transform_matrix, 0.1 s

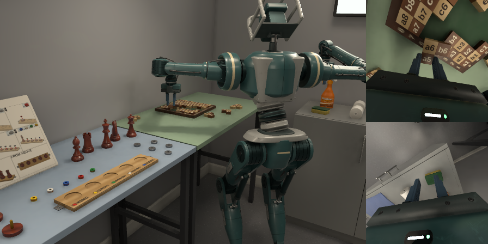R 260 -441 1012, 1 -1 -100, 87 50 0, 34. L 423 426 868, 0 0 -100, -39 -92 0, 28. Base. Camera -1450 742 1373, 93 -19 -31, -20 -98 2
right matrix: -0.497 0.868 0.005 0.260 0.868 0.497 -0.011 -0.441 -0.012 -0.001 -1.000 1.012; gripper: 0.034
left matrix: 0.921 -0.389 0.002 0.423 -0.389 -0.921 0.000 0.426 0.001 -0.001 -1.000 0.868; gripper: 0.028
base: 0.000 0.000 0.000

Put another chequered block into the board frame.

right matrix: -0.497 0.868 0.006 0.260 0.868 0.497 -0.011 -0.441 -0.012 0.000 -1.000 1.012
left matrix: 1.000 -0.015 0.001 0.432 -0.015 -1.000 0.001 0.417 0.001 -0.001 -1.000 0.869; gripper: 0.017
